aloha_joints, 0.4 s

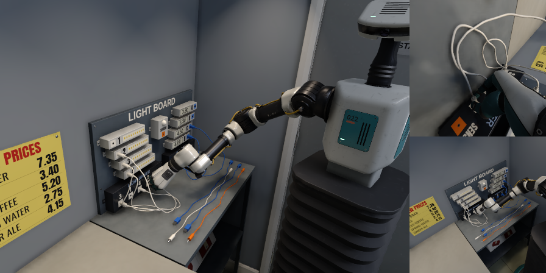R joints -27 59 88 11 -35 -13, 318 -662 44, 0 -80 -60, 86 30 -40, 1, tips 14 35 124, 16 57 126, 7 45 62, -10 43 56, -22 41 51. Torso joints 457. Base. Camera 900 193 701, -66 -65 -38, -71 70 6
[-0.480, 1.028, 1.531, 0.184, -0.614, -0.224, 0.01, 0.014, 0.035, 0.124, 0.016, 0.057, 0.126, 0.007, 0.045, 0.062, -0.010, 0.043, 0.056, -0.022, 0.041, 0.051, 0.457, 0.000, 0.000, 0.000]

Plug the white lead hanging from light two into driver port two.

[-0.440, 1.020, 1.499, 0.267, -0.610, -0.312, 0.00, 0.016, 0.048, 0.120, 0.018, 0.043, 0.121, 0.007, 0.045, 0.062, -0.010, 0.044, 0.055, -0.021, 0.041, 0.052, 0.457, 0.000, 0.000, 0.000]
